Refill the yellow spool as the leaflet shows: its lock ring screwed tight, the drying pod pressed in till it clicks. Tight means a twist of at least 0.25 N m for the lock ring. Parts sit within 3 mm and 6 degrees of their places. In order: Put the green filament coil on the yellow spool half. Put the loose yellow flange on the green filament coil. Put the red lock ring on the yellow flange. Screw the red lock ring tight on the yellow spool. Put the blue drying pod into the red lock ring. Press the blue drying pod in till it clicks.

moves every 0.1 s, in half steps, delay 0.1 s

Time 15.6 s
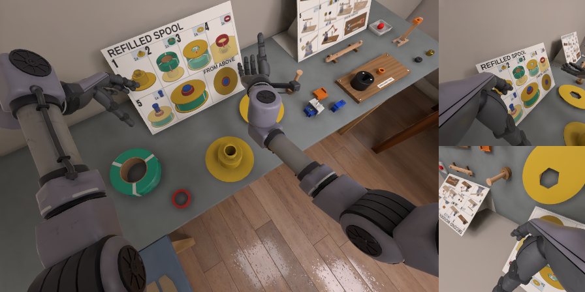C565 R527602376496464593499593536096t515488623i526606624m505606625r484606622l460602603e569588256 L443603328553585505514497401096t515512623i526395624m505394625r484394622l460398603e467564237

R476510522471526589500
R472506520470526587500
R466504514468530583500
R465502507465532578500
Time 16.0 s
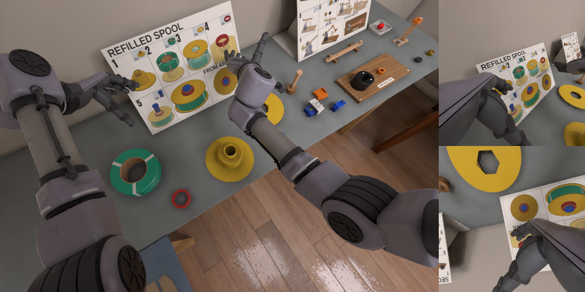C565 R523605381530493595445580523096t515488623i526606624m505606625r484606622l460602603e560584261 L443603328553585505514497401096t515512623i526395624m505394625r484394622l460398603e467564237

R462498498461536576500
R459492488458540573500
R451490477453540573500
R445488466450538572500
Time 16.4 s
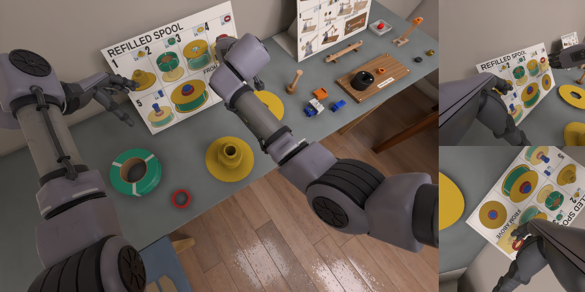C565 R515606379545541579415547524096t515488623i526606624m505606625r484606622l460602603e552578266 L443603328553585505514497401096t515512623i526395624m505394625r484394622l460398603e467564237

R439488455448538572500
R439490454445536566500
R435490451439536565500
R430490447435536565500
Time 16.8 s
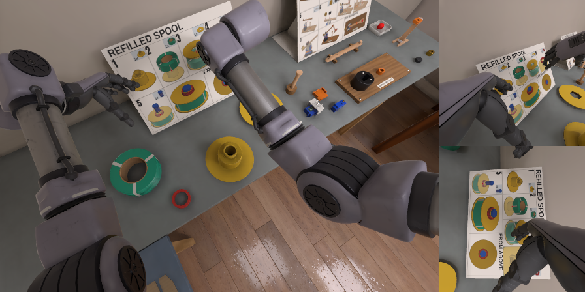C565 R501606368528586542408512538096t515488623i526606624m505606625r484606622l460602603e547573270 L443603328553585505514497401096t515512623i526395624m505394625r484394622l460398603e467564237

R429492441430536563500
R433494443428532557500
R440494448434528550500
R444496451438526545500
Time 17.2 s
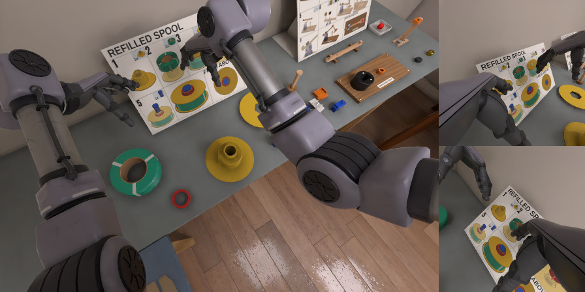C565 R485605354490599491419498558096t515488623i526606624m505606625r484606622l460602603e546570275 L443603328553585505514497401096t515512623i526395624m505394625r484394622l460398603e467564237

R456498460448522535500
R471500472462516523500
R484500484478508514500
hold
